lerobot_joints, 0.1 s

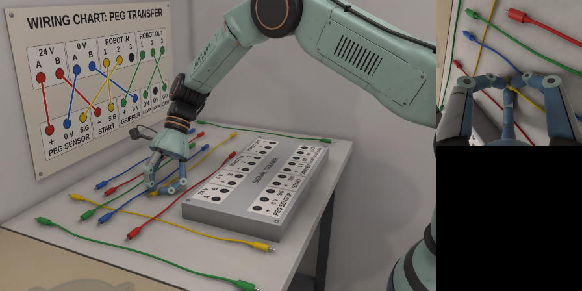R joints 24 50 73 42 65 51, 565 -110 6, 11 56 -82, -13 -81 -57, 10, tips 0 -13 132, 12 5 132, -12 5 133. Torso joints 255. Base. Camera 139 612 436, 33 -87 -36, -94 -35 -1
{"j1.pos": 23.9, "j2.pos": 50.2, "j3.pos": 73.3, "j4.pos": 42.3, "j5.pos": 64.7, "j6.pos": 51.4, "grip.pos": 7, "thumb_x.pos": 0.0, "thumb_y.pos": -13.0, "thumb_z.pos": 131.9, "index_x.pos": 12.2, "index_y.pos": 4.9, "index_z.pos": 132.4, "middle_x.pos": -12.5, "middle_y.pos": 5.2, "middle_z.pos": 132.7, "t1.pos": 255.0, "forward.pos": 0.0, "left.pos": 0.0, "turn_left.pos": 0.0}

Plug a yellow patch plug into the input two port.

{"j1.pos": 24.0, "j2.pos": 49.5, "j3.pos": 73.6, "j4.pos": 42.3, "j5.pos": 65.3, "j6.pos": 51.6, "grip.pos": 0, "thumb_x.pos": 0.0, "thumb_y.pos": -9.7, "thumb_z.pos": 130.6, "index_x.pos": 5.2, "index_y.pos": 2.9, "index_z.pos": 128.4, "middle_x.pos": -5.5, "middle_y.pos": 3.2, "middle_z.pos": 128.7, "t1.pos": 254.9, "forward.pos": 0.0, "left.pos": 0.0, "turn_left.pos": 0.0}
